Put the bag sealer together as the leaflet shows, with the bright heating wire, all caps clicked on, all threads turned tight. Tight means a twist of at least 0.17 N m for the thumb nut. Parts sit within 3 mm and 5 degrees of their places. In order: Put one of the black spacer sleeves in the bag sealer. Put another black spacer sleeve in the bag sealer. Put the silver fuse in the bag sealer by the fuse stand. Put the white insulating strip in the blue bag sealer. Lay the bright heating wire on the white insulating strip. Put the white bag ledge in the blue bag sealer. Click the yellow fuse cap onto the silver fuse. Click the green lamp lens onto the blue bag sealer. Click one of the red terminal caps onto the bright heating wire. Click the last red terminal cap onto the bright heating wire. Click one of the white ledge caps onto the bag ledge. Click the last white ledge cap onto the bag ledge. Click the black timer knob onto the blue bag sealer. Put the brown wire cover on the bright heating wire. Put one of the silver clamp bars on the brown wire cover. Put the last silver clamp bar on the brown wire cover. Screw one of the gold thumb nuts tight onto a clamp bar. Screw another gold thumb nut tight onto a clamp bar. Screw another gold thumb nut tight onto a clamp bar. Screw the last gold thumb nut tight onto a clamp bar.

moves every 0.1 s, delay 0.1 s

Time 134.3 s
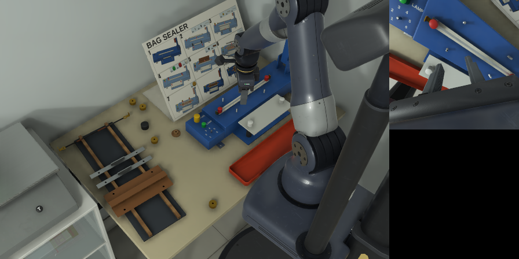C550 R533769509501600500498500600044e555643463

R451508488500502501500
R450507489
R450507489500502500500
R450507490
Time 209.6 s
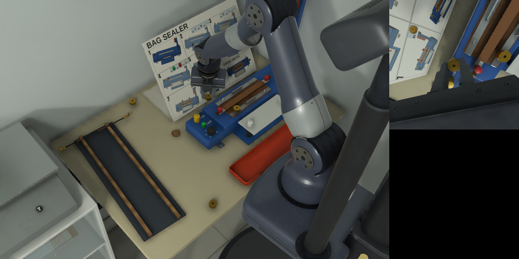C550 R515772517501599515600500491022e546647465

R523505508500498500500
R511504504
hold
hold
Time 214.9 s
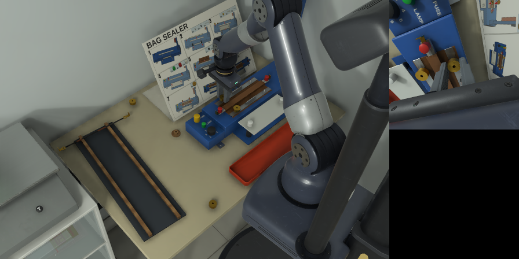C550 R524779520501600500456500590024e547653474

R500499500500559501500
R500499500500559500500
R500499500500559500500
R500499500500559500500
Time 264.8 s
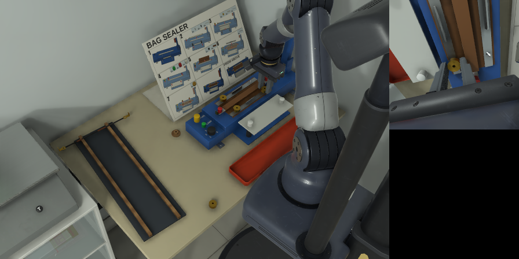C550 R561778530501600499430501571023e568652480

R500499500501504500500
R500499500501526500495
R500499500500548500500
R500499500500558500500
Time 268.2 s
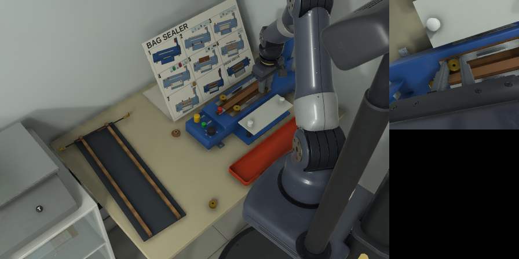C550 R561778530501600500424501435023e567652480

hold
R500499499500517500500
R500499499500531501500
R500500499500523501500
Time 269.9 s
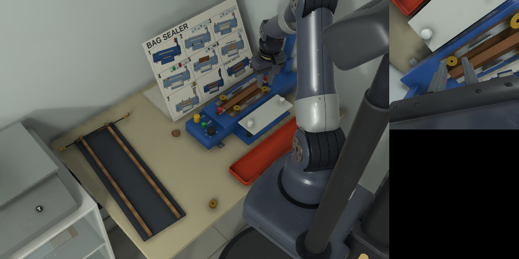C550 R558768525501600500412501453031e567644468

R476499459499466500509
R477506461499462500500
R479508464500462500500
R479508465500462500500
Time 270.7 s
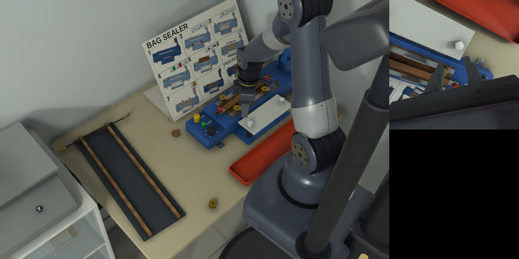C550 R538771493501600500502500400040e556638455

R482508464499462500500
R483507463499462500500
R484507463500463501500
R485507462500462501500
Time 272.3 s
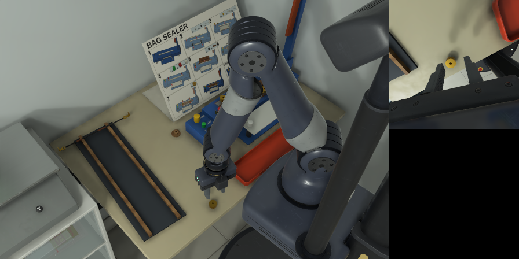C550 R512787424500600501589499545040e525645422

R499503497
hold
hold
hold
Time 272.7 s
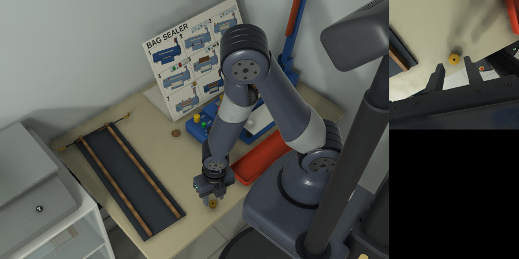C550 R511788423500600501589499545040e524646422

hold
R501499501
hold
R501500501
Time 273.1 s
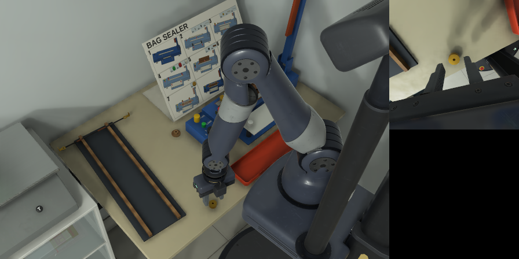C550 R511788423500600501590499545040e524646422

R501500501
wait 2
R501506500
R501513500
R500514501
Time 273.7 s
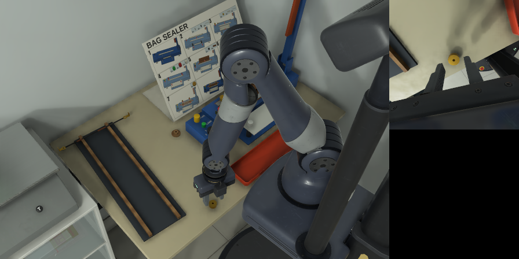C550 R511790423500600500590499545040e520648422

R500511501
R501507500
R501504500
hold
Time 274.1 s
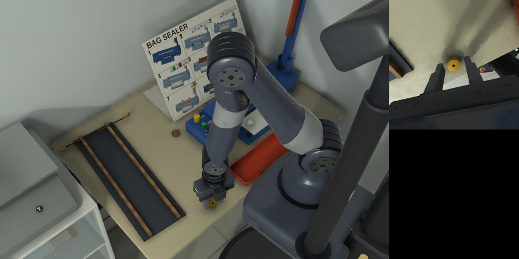C550 R511795423500600500590499545040e516652422

hold
R500499501500500500460
hold
hold
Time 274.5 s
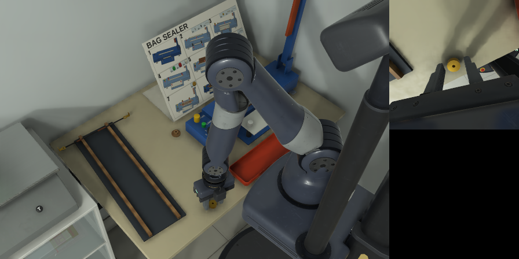C550 R511795423500600501589499545031e516652422

R501500500
hold
hold
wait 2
R501487503
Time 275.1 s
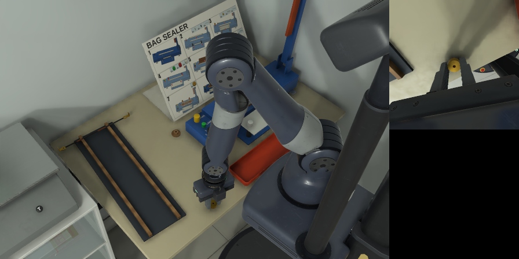C550 R511795423500600501590499545024e516652422

R502473508500498500500
R504469523500494500500
R505472539500489500500
R505479549500481500500
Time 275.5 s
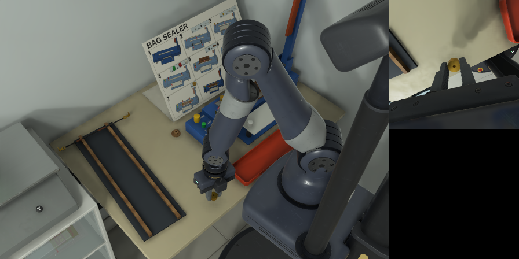C550 R512784430500600500586500550024e531642429

R506485553500473500500
R507489554501467500500
R509490554501464500500
R511490553501463499500
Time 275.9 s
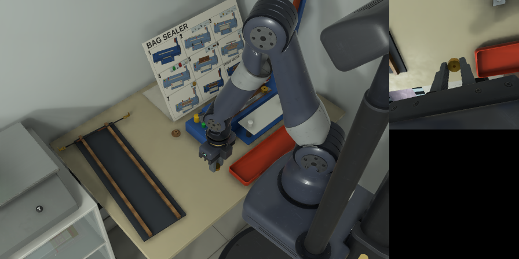C550 R515778453500600500558500581024e541639441

R513490552501462499500
R516490552501461500500
R519490552501462500500
R520490551501462500500
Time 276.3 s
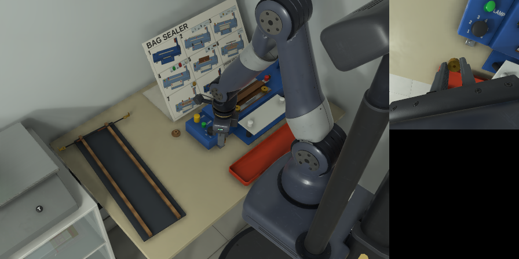C550 R522773475500600500505500600024e549639450

R520490551501462499500
R520490550501462499500
R520490550500462500500
R520490551500462500500
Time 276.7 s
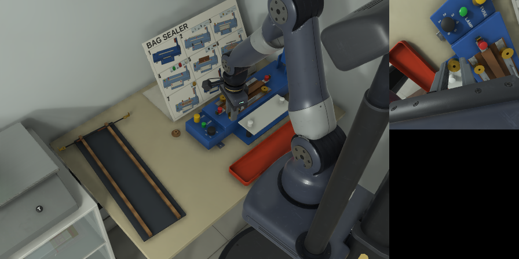C550 R531769497500600500450500586024e555640458

R520491550501462500500
R520490550501462500500
R521490550501462499500
R520492549501466499500
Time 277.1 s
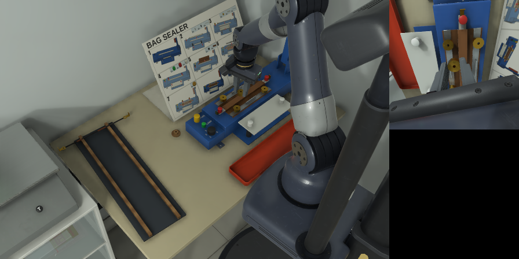C550 R540764519500600499411501546024e560644467

R520495549500470500500
R518508545500477500500
R515521538501484500500
R509527522501492500500
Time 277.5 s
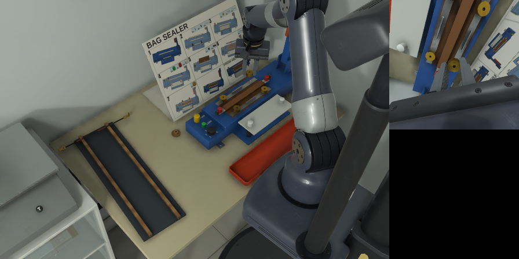C550 R548766539501600499400501507024e563652479

R504524507501497500500
R500514500
hold
R500500499
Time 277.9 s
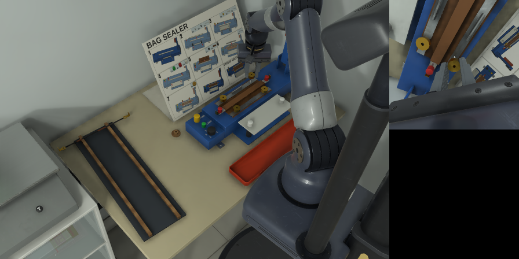C550 R550774543501600500400501502024e562656484

hold
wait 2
R500499498
hold
hold
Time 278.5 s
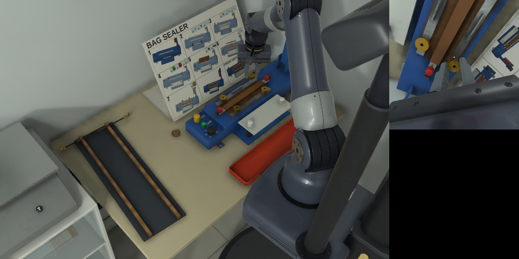C550 R550774543501600500400501503024e562656483

R500499499
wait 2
R500502499
R500505499
R500506499
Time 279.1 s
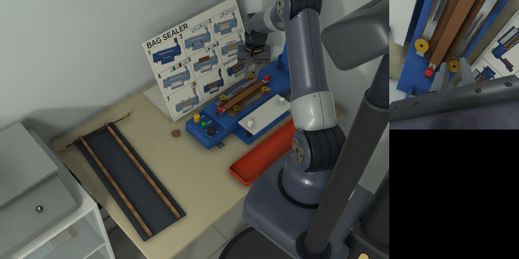C550 R550775543501600500400501503024e562657484

R500505499
R500506499
R500506499500504500500
R500504499500525500500
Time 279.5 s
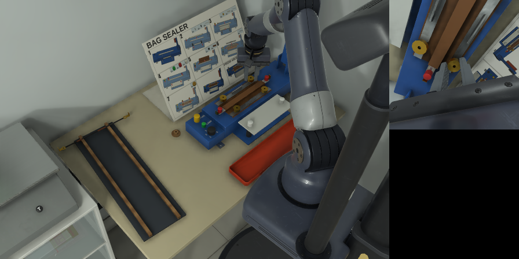C550 R550778543501600500400501505024e562658485

R500501499500547501500
R500501499500557501500
R500501499500559500500
R500501499500560500500
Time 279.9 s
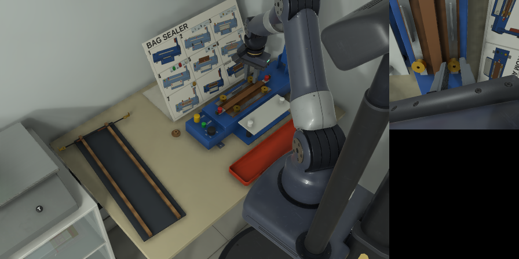C550 R550778543501600500432501573024e562658485

R500501499500560501500
R500501499500560501500
R500501499500560500500
R500501498500560500500
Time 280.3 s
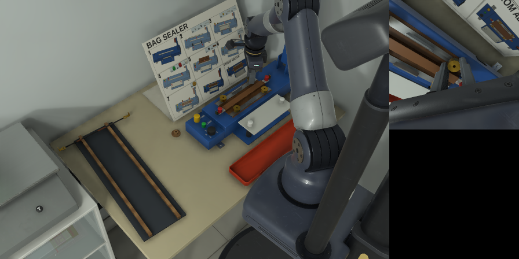C550 R550778543501600500514500599024e562658485

R500501498500560500500
R500501498500559500500
R500501498500559500500
R500501498500560500500
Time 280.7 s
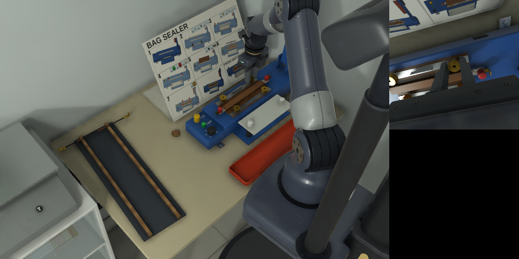C550 R550778543501600500586499551024e562658485

R500501498500560500500
R500501498500560500500
R500501498500560500500
R500501497500559500500
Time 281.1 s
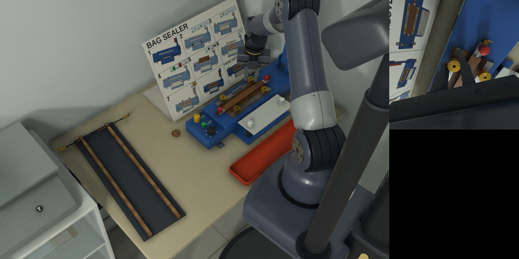C550 R550778543501600500594499465024e562658485

R499501498500560500500
R499501498500560500500
R499501498500559501500
R499501498500559501500
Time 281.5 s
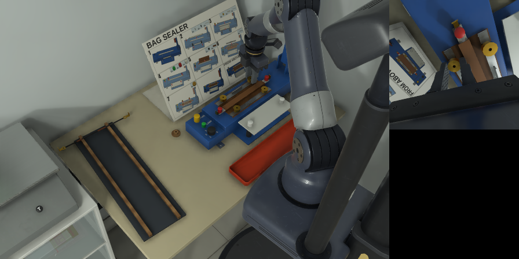C550 R550778543501600500532500405024e562658485

R499501498500560501500
R499501498500560500500
R499501498500559500500
R499501498500560500500
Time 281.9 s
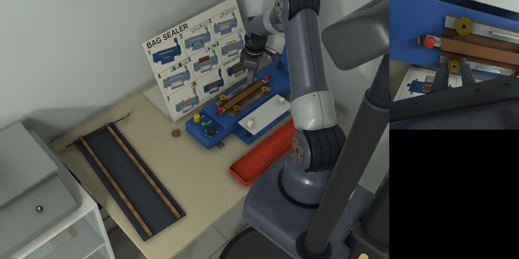C550 R550778543501600500447500415024e562658485

R499501499500556500500
R499500499500535500500
hold
hold
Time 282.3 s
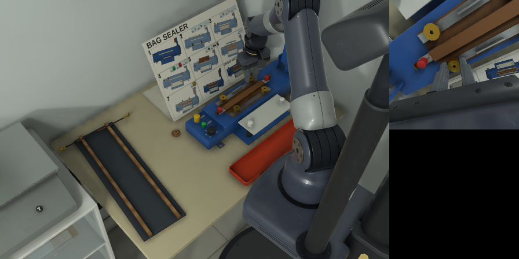C550 R550778543501600499411501454024e562658485

hold
R499501499500501500510
R499501499500501500507
hold
hold
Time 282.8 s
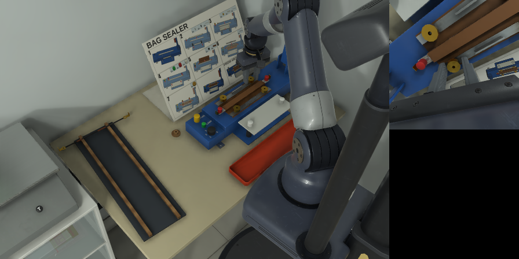C550 R550779543501600499411501455031e562659486

R501498500501487500500
R501498500501464500500
R500498499500449500500
R500499499499444500500
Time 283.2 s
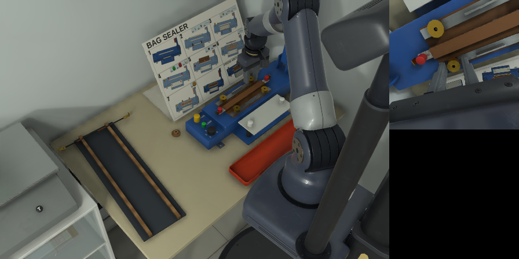C550 R550778543501600500432501427031e562658485

R500499499500443500500
R501500499500444500500
R501499499500443500500
R500500500500443500500
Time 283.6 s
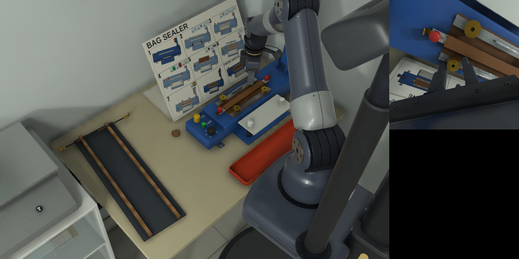C550 R550778543501600500510500401031e562658485

R500499500500443500500
R500499499500444500500
R501499499500443500500
R501500499500444500500
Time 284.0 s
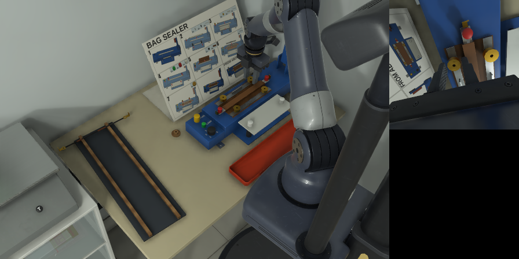C550 R550778543501600500582499443031e562658485

R500500499500443500500
R500500499500444500500
R500499499500443500500
R501499500500443500500
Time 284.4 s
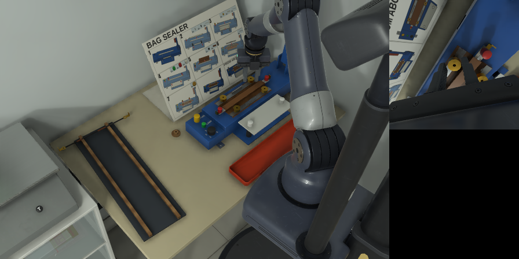C550 R550778543500600500597500525031e562658485

R501499500500444500500
R500500499500444499500
R500500499500444499500
R500499499500444500500
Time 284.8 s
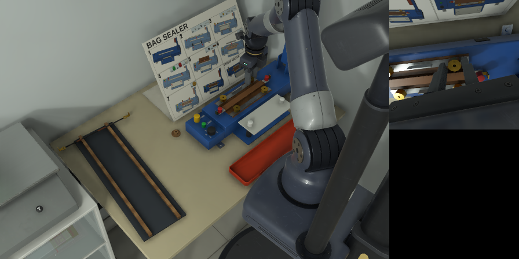C550 R550778543501600500545500589031e562658485

R501499500500443500500
R501499500500443500500
R500500499500456500487
R500500499500480500500
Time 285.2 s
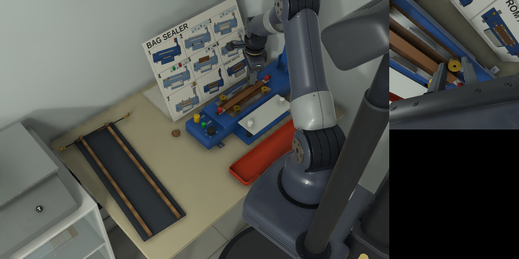C550 R550778543501600500464501593031e562658485

R500499499500495500500
hold
R501499499500513500500
R501499499500536500493
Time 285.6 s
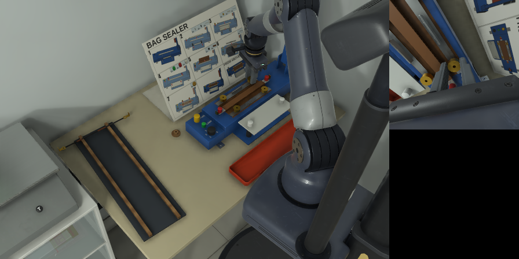C550 R550778543501600500457500590024e562658485

R501499499500552500504
R501499499500556500500
R501499498500557500500
R501499498500558500500
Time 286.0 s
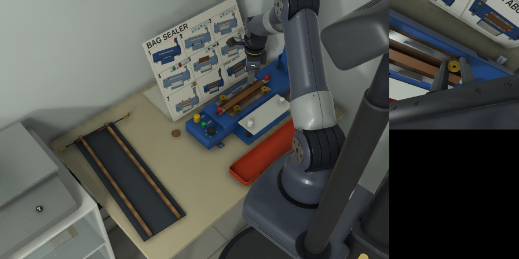C550 R550778543501600500530500596024e562658485

R501499498500558500500
R500499498500558500500
R500499498500557500500
R500499498500558500500
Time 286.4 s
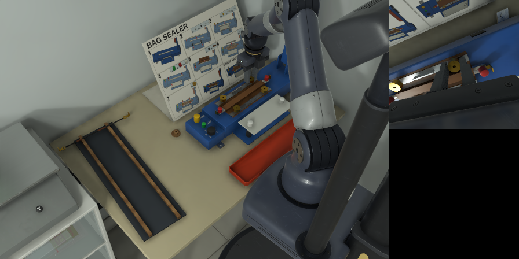C550 R550778543501600500591499540024e562658485

R500499497500558500500
R500499497500558500500
R500499497500557500500
R500499497500557501500
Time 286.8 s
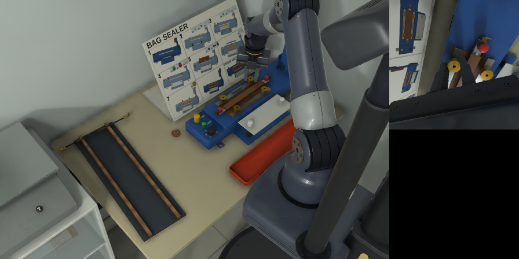C550 R550778543501600500590499456024e562658485

R499499497500557501500
R499499498499557501500
R499499498499558501500
R499499498500558500500
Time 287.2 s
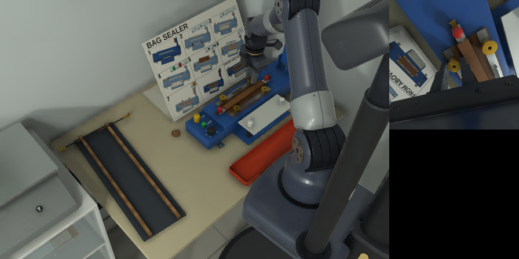C550 R550778543501600500527500404024e562658485

R499499498500557500500
R499499498500558500500
R499499498500558501500
R499499499500557501500
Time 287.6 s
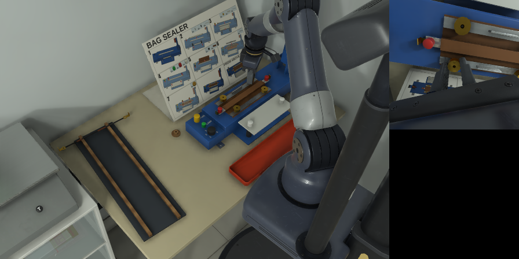C550 R550778543501600500444500417024e562658485

R499499499500544500500
R499499499500522500500
hold
hold
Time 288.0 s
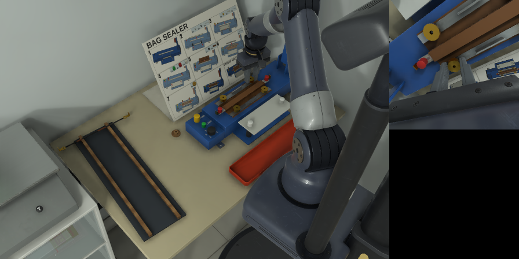C550 R550778543501600500411501455024e562658485

R499499499500500500510
R499499499500500500507
hold
hold
